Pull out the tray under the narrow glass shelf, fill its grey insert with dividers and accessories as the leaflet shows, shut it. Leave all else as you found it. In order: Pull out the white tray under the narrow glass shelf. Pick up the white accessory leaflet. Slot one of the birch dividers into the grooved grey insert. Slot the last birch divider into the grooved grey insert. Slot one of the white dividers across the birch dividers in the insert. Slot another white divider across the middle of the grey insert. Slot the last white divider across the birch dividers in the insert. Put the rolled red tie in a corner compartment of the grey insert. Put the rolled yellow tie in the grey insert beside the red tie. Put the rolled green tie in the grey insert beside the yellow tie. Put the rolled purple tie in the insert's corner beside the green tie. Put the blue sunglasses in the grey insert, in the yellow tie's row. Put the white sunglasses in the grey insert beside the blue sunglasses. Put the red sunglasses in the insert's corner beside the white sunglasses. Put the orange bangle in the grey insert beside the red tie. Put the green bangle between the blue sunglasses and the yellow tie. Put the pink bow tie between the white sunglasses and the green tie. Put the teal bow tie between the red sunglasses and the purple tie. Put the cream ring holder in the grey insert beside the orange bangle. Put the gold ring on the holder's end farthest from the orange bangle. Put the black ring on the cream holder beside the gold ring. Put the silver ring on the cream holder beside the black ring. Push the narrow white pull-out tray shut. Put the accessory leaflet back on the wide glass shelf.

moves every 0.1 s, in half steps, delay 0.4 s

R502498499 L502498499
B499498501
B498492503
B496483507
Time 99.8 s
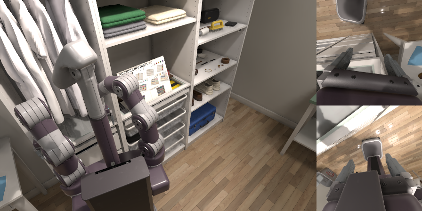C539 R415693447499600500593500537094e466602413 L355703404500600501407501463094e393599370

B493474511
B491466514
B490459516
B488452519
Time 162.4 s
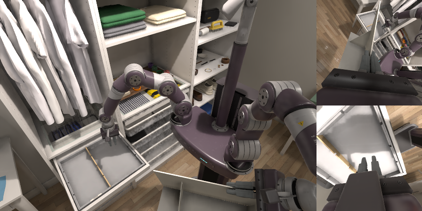C539 R431714436497600500597503526017e474601442 L548625318436564544519458589007e587580359

R563484620501538497500
R554484625503538497500
R545484630504538499500
R533486632504540499500
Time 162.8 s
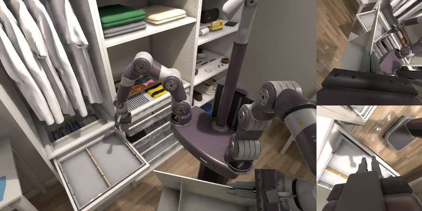C539 R444711458497600500600503498020e481596452 L548625318436564544519458589007e587580359

R521488634502540499500
R503488636502542499500
R485490635504542499500
R470492632504540499500
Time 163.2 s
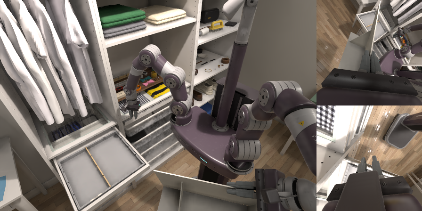C539 R454708484498600500596502471020e489593466 L548625318436564544519458589007e587580359

R460494629504540501500
R454496629503540501500
R455496620503538501500
R472498575503524501500
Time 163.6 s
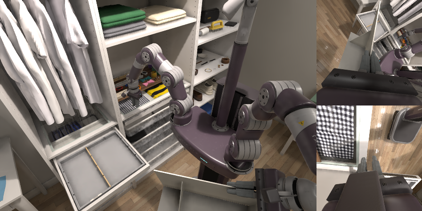C539 R452705516498600501580502440020e489599483 L548625318436564544519458589007e587580359

R490498527
hold
hold
R502498499503500501500
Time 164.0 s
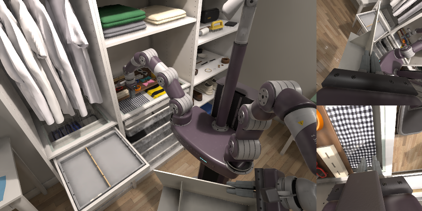C539 R444705538499600501564502423020e485608494 L548625318436564544519458589007e587580359

hold
B499498500
B498490500
B496480500
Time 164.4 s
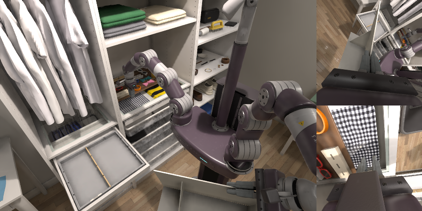C539 R444705539498600502563503422020e484610495 L548625318436564544519458589007e587580359

B493470500
B491460500
B489452501
R499502504 B487445501
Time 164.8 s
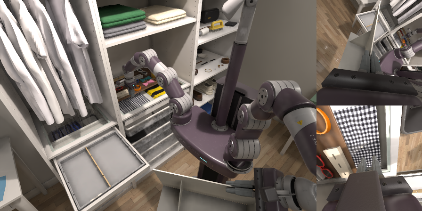C539 R443704541498600503563504422020e484610497 L547625319436563544519458589007e586580361

B486440501
B486438500
B485436500
B485436501
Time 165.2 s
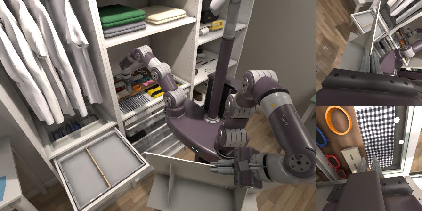C539 R434705558498600503563504422020e476610512 L539625337436564544519458589007e579580376

B486438501
B487443500
B488448500
B490456500
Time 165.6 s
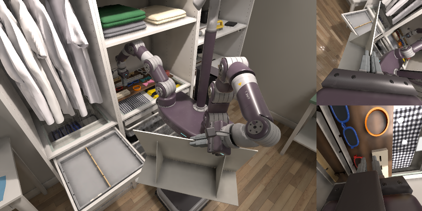C539 R422705583498600503563504422020e464610536 L526625362436564544519458589007e567580400

B492464500
B494474501
B496484501
hold
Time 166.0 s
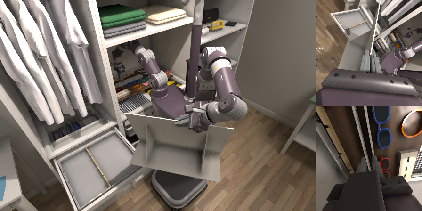C539 R411705606498600503563503422020e453610559 L515625385436564543519458589007e556580423

hold
hold
hold
hold
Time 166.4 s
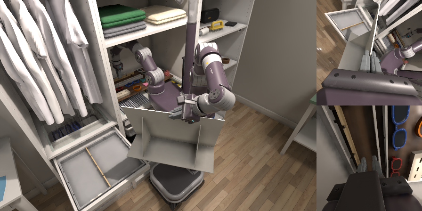C539 R406705615498600502563503422020e447609570 L511625394436564543519458589007e551580434

hold
hold
hold
hold
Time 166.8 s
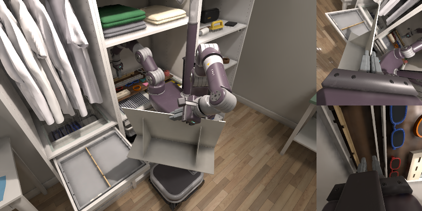C539 R406705614498600503563504422020e447610570 L512625393436564543519458589007e551580435

hold
hold
hold
hold
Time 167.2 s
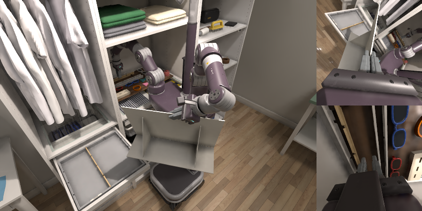C539 R406705614498600503563503422020e447610570 L511625393436564543519458589007e551580435

hold
hold
R479512526503500503500
R460526551506500504500
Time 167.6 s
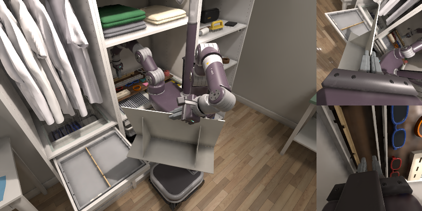C539 R406705614498600503563503422020e447610570 L511625393436564543519458589007e551580435

R458536553
R469540541503498503500
R484542522501498502500
R496538506499500498500
R501522497
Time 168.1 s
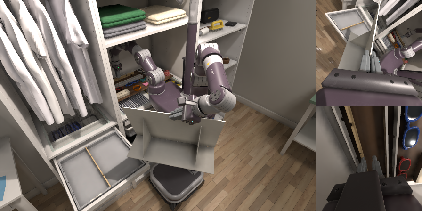C539 R400710622496600505563506422020e443619575 L512625393436564543519458589007e551580434

hold
hold
hold
R502498499500500500480
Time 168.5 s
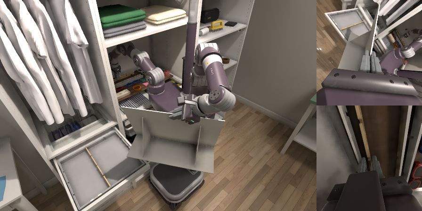C539 R398718625497600504563505423020e440628577 L511625393436564543519458589007e551580434

hold
hold
hold
hold
hold
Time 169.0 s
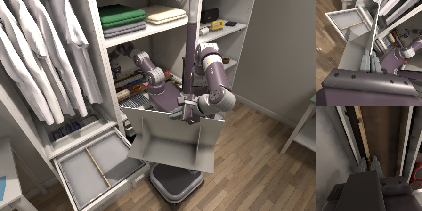C539 R398718625497600504563505423005e440628577 L511625393436564543519458589007e551580435

hold
hold
R501498497
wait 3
R502472499501500504500
R501446497504500505500
R511430488
R519432481503500501500
R515454487
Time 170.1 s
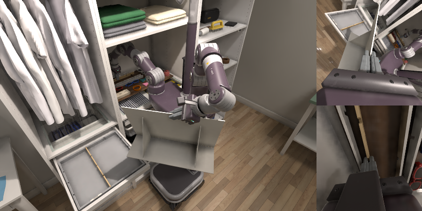C539 R398718625497600504563505423005e440627577 L511625393436564543519458589007e551580435

R506482494
hold
hold
hold
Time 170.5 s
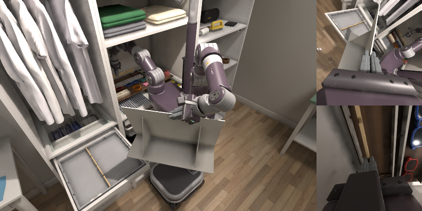C539 R400705623494600507563509423005e444616573 L511625393436564543519458589007e551580434

hold
B500502500
B501510500
B502521500
